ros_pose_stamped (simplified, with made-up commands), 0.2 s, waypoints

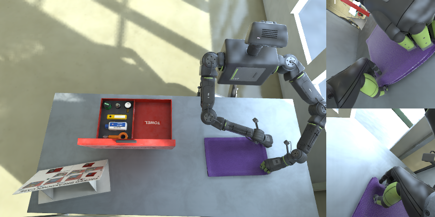R 401 174 837, 1 0 -100, -6 100 0, 23, tips 15 19 124, 15 71 126, 6 43 74, -10 40 66, -21 39 59. L 572 181 837, 26 -1 -97, -5 100 -2, 22, tips 15 -21 124, 14 -71 125, 6 -44 74, -10 -40 66, -21 -39 60. Base. Camera 812 -477 2278, -40 0 -92, -3 100 2
right_pose: {position: {x: 0.4012, y: 0.1742, z: 0.8374}, orientation: {x: -0.028, y: 1.000, z: 0.002, w: 0.005}}
right_gripper: {position: 0.0234}
right_thumb: {thumb_x: 0.0147, thumb_y: 0.0188, thumb_z: 0.1238}
right_index: {index_x: 0.0149, index_y: 0.0711, index_z: 0.1255}
right_middle: {middle_x: 0.0065, middle_y: 0.0432, middle_z: 0.0743}
right_ring: {ring_x: -0.0096, ring_y: 0.0405, ring_z: 0.0657}
right_little: {little_x: -0.0213, little_y: 0.0387, little_z: 0.0592}
left_pose: {position: {x: 0.5715, y: 0.1815, z: 0.8366}, orientation: {x: -0.026, y: 0.991, z: -0.006, w: 0.130}}
left_gripper: {position: 0.0218}
left_thumb: {thumb_x: 0.0150, thumb_y: -0.0206, thumb_z: 0.1243}
left_index: {index_x: 0.0143, index_y: -0.0710, index_z: 0.1248}
left_middle: {middle_x: 0.0064, middle_y: -0.0436, middle_z: 0.0743}
left_ring: {ring_x: -0.0098, ring_y: -0.0401, ring_z: 0.0663}
left_little: {little_x: -0.0211, little_y: -0.0386, little_z: 0.0598}
base: {forward: 0.0000, left: 0.0000, turn_left: 0.000}

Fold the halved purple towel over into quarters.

right_pose: {position: {x: 0.4015, y: 0.1662, z: 0.8294}, orientation: {x: -0.026, y: 1.000, z: 0.004, w: 0.002}}
right_gripper: {position: 0.0153}
right_thumb: {thumb_x: 0.0146, thumb_y: 0.0233, thumb_z: 0.1246}
right_index: {index_x: 0.0149, index_y: 0.0619, index_z: 0.1257}
right_middle: {middle_x: 0.0065, middle_y: 0.0431, middle_z: 0.0747}
right_ring: {ring_x: -0.0096, ring_y: 0.0405, ring_z: 0.0658}
right_little: {little_x: -0.0211, little_y: 0.0388, little_z: 0.0592}
left_pose: {position: {x: 0.5697, y: 0.1774, z: 0.8286}, orientation: {x: -0.024, y: 0.993, z: 0.001, w: 0.119}}
left_gripper: {position: 0.0135}
left_thumb: {thumb_x: 0.0150, thumb_y: -0.0269, thumb_z: 0.1243}
left_index: {index_x: 0.0146, index_y: -0.0654, index_z: 0.1258}
left_middle: {middle_x: 0.0065, middle_y: -0.0439, middle_z: 0.0742}
left_ring: {ring_x: -0.0099, ring_y: -0.0403, ring_z: 0.0656}
left_little: {little_x: -0.0208, little_y: -0.0385, little_z: 0.0599}
base: {forward: 0.0006, left: 0.0000, turn_left: 0.000}
